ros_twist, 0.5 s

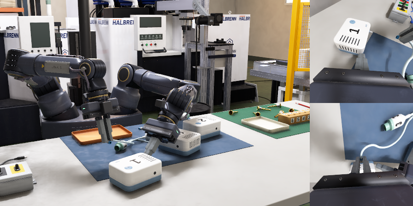R 653 -41 88, 29 12 -95, -38 93 0, 9. L 717 70 41, 41 -64 -64, -83 -56 2, 0. Camera 1726 -244 466, -92 31 -24, 32 95 0

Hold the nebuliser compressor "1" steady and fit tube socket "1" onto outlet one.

right_twist: {linear: {x: 0.000, y: 0.001, z: 0.000}, angular: {x: 0.00, y: 0.00, z: 0.00}}
right_gripper: {position: 0.000}
left_twist: {linear: {x: 0.075, y: -0.054, z: 0.086}, angular: {x: 0.01, y: -0.02, z: -0.13}}
left_gripper: {position: 0.071}
